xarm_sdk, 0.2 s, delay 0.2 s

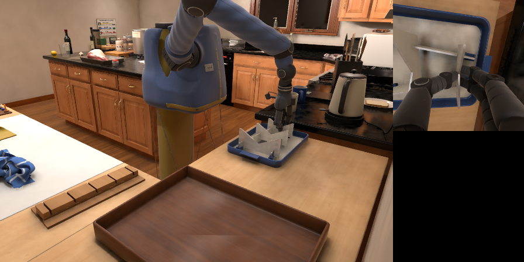R 653 -201 58, 0 13 -99, 4 99 13, 0, tips 0 -11 174, 15 10 176, -15 10 176. Base. Camera 1023 -1420 537, -53 76 -38, 82 57 1
arm.set_servo_cartesian([653.0, -200.8, 58.3, 172.6, -0.5, 177.6])
arm.set_gripper_position(0)
arm.move_thumb(0.0, -10.5, 173.6)
arm.move_index(15.2, 9.7, 175.9)
arm.move_middle(-15.2, 9.6, 176.0)
base.move(0.0, 0.0, 0.0)

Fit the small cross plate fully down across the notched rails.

arm.set_servo_cartesian([653.0, -200.9, 53.0, 172.6, -0.5, 177.6])
arm.move_thumb(0.0, 9.5, 162.6)
arm.move_index(15.2, -7.9, 167.8)
arm.move_middle(-15.2, -7.2, 168.1)
